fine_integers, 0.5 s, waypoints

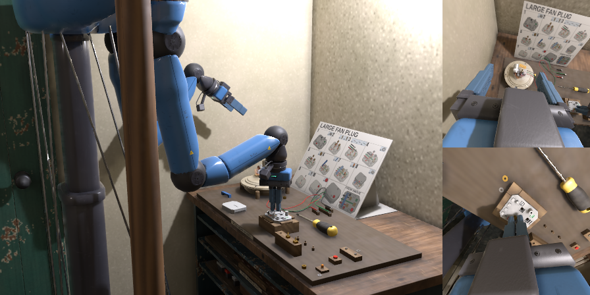R 452 -148 94, 1 1 -100, 76 -66 0, 7. L 514 250 348, 77 0 -64, 0 -100 0, 94. Base. Camera -318 -1448 638, 40 89 -23, 91 -41 -2
45152,-14828,9377,-28550,-13034,-181,672,51357,25004,34809,-28465,61,-13269,9400,0,0,0

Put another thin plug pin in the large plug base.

42531,-22149,10285,-21689,-22733,-104,1772,51329,24976,34822,-28463,63,-13268,9400,17,8,0
